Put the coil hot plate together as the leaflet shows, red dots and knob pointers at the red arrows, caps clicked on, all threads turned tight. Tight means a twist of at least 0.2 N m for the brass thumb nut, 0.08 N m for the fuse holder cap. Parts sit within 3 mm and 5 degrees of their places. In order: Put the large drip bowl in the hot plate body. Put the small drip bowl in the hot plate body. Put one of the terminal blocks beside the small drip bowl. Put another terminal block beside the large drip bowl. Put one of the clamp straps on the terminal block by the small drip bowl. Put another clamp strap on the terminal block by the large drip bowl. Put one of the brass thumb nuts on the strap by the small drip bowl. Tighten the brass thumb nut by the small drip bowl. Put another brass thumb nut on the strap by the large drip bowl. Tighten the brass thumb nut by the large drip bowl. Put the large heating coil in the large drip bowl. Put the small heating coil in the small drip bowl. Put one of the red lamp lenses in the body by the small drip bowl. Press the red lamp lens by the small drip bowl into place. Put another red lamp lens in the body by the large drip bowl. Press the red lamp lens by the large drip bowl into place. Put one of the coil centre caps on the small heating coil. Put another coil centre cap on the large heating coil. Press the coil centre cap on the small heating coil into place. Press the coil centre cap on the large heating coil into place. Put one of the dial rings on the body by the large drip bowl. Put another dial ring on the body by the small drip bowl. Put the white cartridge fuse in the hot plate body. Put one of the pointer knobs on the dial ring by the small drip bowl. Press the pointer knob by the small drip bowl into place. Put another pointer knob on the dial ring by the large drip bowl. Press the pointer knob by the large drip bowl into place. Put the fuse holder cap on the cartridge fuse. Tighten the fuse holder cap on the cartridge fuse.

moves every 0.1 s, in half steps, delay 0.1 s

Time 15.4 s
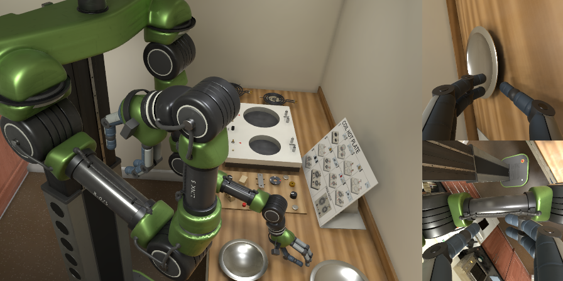C538 R466613382460588524575547453040t500471645i512528646m488528646e493657365 L599783444570557458451582530022t500520645i512482646m488482646e492713497

hold
L510514498
L520528496
L528536492
L528536488
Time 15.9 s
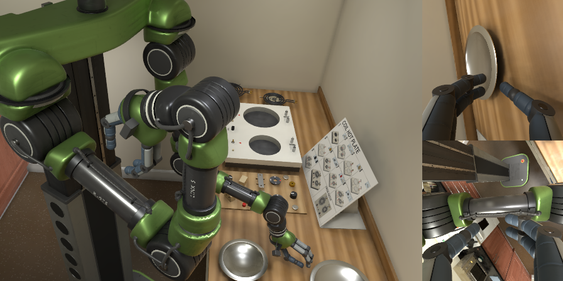C538 R466613382460588524575547453040t500471645i512528646m488528646e493657365 L601785444570557458451582530022t500520645i512482646m488482646e494713496

L534528482
L538518478
L538508476
L536502478
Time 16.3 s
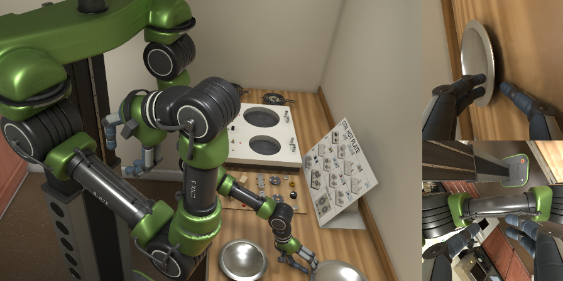C538 R467613382460588524575547453040t500471645i512528646m488528646e493657365 L607790440570557458451582529022t500520645i512482646m488482646e504710491

L526498484500500502500
L518498490
L508498494
hold
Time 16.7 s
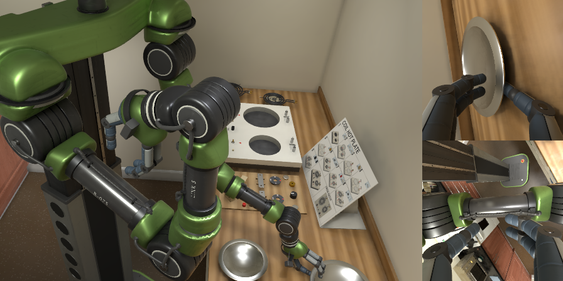C538 R466613382460588524575547453040t500471645i512528646m488528646e493657365 L611790438570557458451582529022t500520645i512482646m488482646e509708489

hold
hold
Lt500496500i500503500m500503500
Lt500495500i500504500m500504500
Lt500499500i500504500m500504500
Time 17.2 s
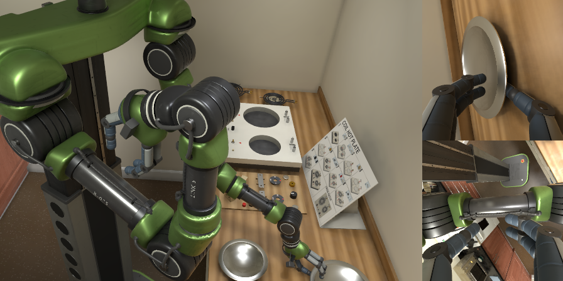C538 R466613382460588524575547453040t500471645i512528646m488528646e493657365 L612790437570558458450582529021t500519646i512482646m488482646e509708489

Lt500502500i500504500m500504500
Lt500502500i500504500m500504500
Li500504500m500504500
Li500504500m500504500
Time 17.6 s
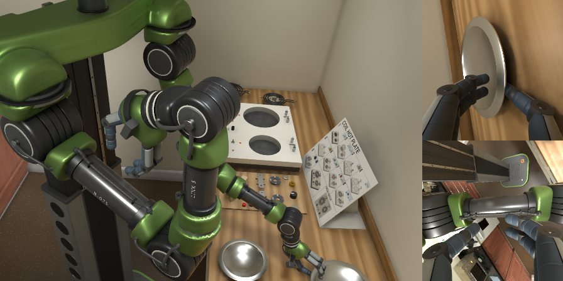C538 R466613382460588524575547453040t500471645i512528646m488528646e493657365 L612790437570558458450582529015t500519646i512488646m488488646e509708489

Li500504500m500504500
Li500504500m500504500
Li500505500m500505500
Lt500499500i500502500m500502500
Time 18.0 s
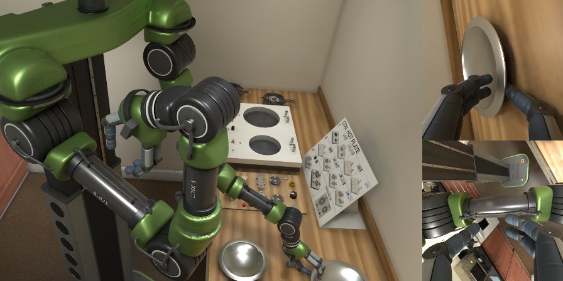C538 R466613382460588524575547453040t500471645i512528646m488528646e493657365 L612790437570558458450582529011t500519646i512491646m488491646e509708489

Lt500488496i500507497m500507497
Lt500496500i500502500m500502500
Lt500494497i500505498m500505498
Lt500480490i500516492m500516492
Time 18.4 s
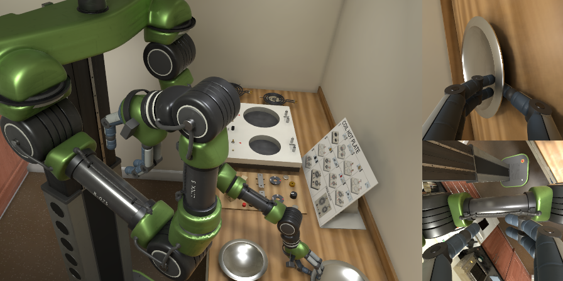C538 R466613382460588524575547453040t500471645i512528646m488528646e493657365 L612790437570558458450582529004t500515645i512495646m488495646e509708489

Lt500467478i500526483m500526483
Lt500466476i500528481m500528481
L498494502t500467478m500528482
L498490502500500498500i500527482
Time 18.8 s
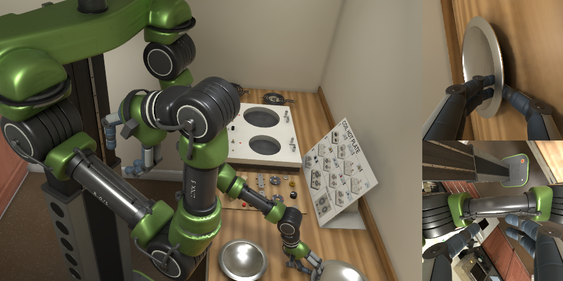C538 R466613382460588524575547453040t500471645i512528646m488528646e493657365 L612790437570557457451582529000t500512643i512497645m488497645e509708489

L498480502498500494500
L496470502494500488500
L496458500486500478500
L496448502480500468500
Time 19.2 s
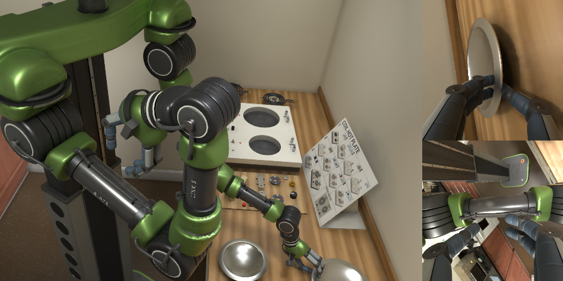C538 R467613382460588524575547453040t500471645i512528646m488528646e493657365 L612787437573553456455585527000t500512643i512497645m488496645e506709490

L496440502476500462500i500528482m500529481
L496434502476500458500t500469481i500529481m500530480
L496432502480500464500
L496434502484500472500t500471483i500531479m500531479
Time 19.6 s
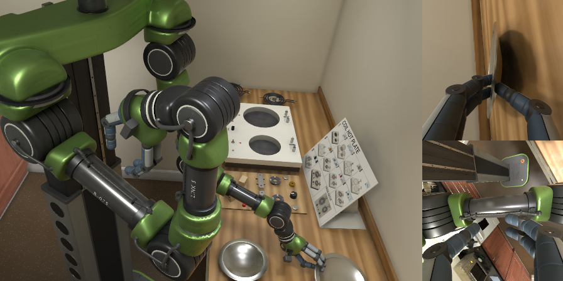C538 R466613382460588524575547453040t500471645i512528646m488528646e493657365 L612777437581531451473595516000t500510641i512496646m488495646e496712495

L498450502490500482500
hold
hold
hold
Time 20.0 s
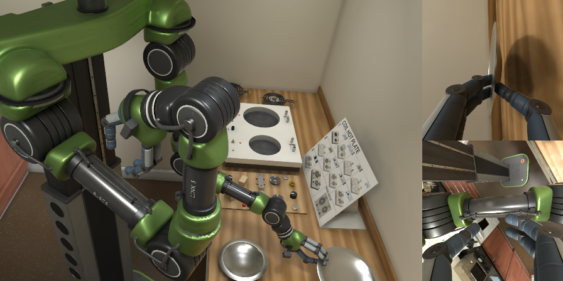C538 R466613382460588524575547453040t500471645i512528646m488528646e493657365 L612771438583523450480597512000t500511642i512496646m488495646e493713496

Li500531478m500532478
hold
L496488500498500498500
L496472502
L496446506t500472484
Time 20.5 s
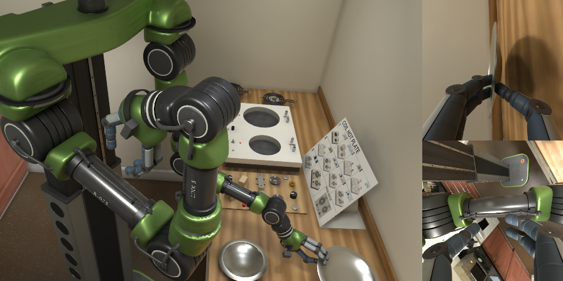C538 R467613382460588524575547453040t500471645i512528646m488528646e493657365 L611769438583523450480597512000t500511642i512496646m488495646e492713497

L496420512500498498500
L492398526500496498500
L486384546500492498500
L483382568498490498500
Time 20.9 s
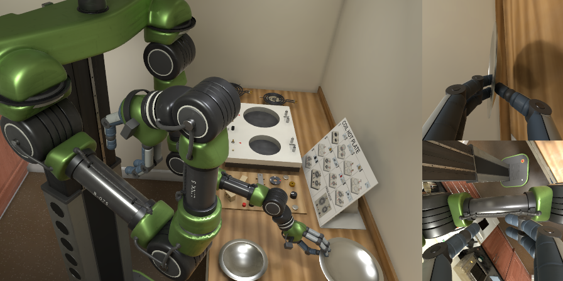C538 R467613382460588524575547453040t500471645i512528646m488528646e493657365 L611758440584523451480597512000t500511642i512496646m488495646e489714498

L477390588498486498500i500532478m500532477
L475404606498482498500
L471420618498478496500
L469438628498476496500t500473485i500532477
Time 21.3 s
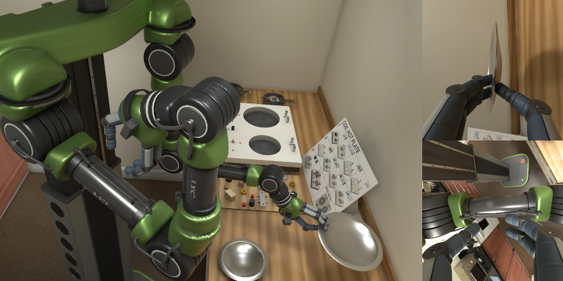C538 R466613382460588524575547453040t500471645i512528646m488528646e493657365 L607740456588522458480597509000t500511642i512496646m488496646e479715503

L469452634498474496500
L467464638498472496500
L467472642498472496500
L467482642498470494500t500473486m500533476
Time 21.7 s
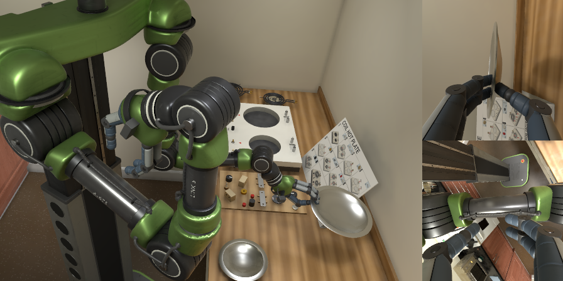C538 R466613382460588524575547453040t500471645i512528646m488528646e493657365 L603733478593521471480598505000t500511642i512496646m488496646e469715504

L467488642500468494500
L467494642500466494500
L465496642500466496500
L465498642500466496500
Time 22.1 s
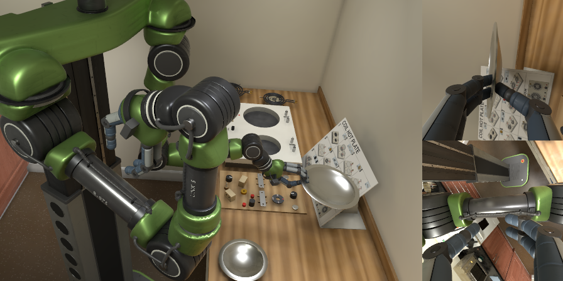C538 R466613382460588524575547453040t500471645i512528646m488528646e493657365 L599732498597519485482598502000t500511642i512496646m488496646e463714503

L467500642500466496500t500473486i500533476
L467500642500464494500
L467500644500464494500
L467500644500464494500
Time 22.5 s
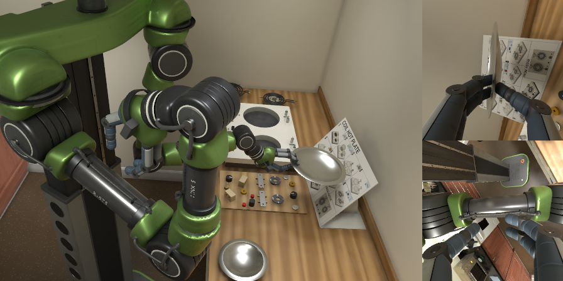C538 R466613382460588524575547453040t500471645i512528646m488528646e493657365 L594732521599517503483599499000t500511642i512496646m488496646e458713499

L467500644500464496500
L467500642500464496500
L467500642500464496500t500474487m500533475
L467500642502464496500
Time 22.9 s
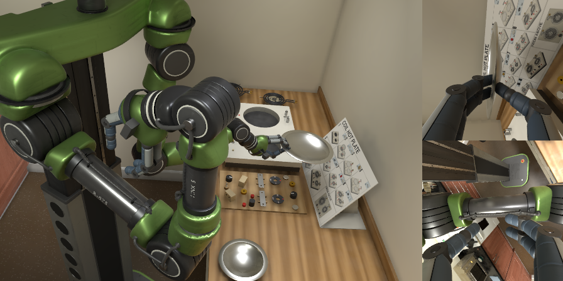C538 R466613382460588524575547453040t500471645i512528646m488528646e493657365 L588732547596515524486599495000t500511642i512496646m488496646e460713495

L469500644502466496500
L469500644502466496500
L469500644502468496500
L467498644502468496500
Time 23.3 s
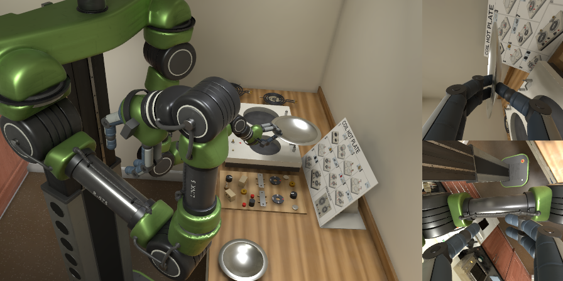C538 R466613382460588524575547453040t500471645i512528646m488528646e493657365 L583732570590513541489599494000t500511642i512496646m488496646e467714496

L467498644502470496500
L467500644502470496500i500533475
L467500642502472496500
L467500642502472496500
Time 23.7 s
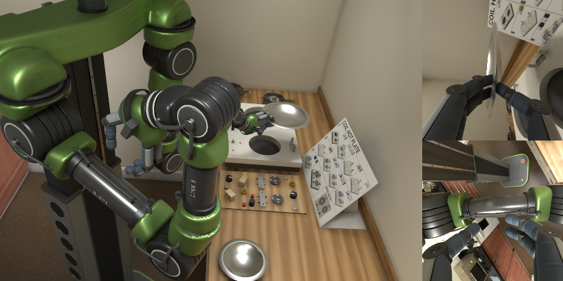C538 R467613382460588524575547453040t500471645i512528646m488528646e493657365 L579733593583510555492599493000t500511642i512496646m488496646e475715501

L467502642502474496500
L467508644502476498500t500474487i500533474m500534474
L467516642502476498500
L469528640502478498500
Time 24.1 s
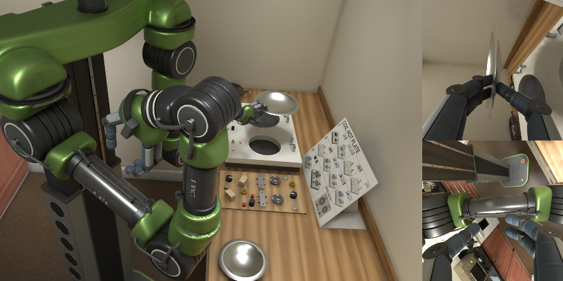C538 R467613382460588524575547453040t500471645i512528646m488528646e493657365 L574734617575509565494600493000t500512642i512496646m488496646e482714511

L469542634502480498500
L471558622502482498500
L475572604502484498500
L481580580
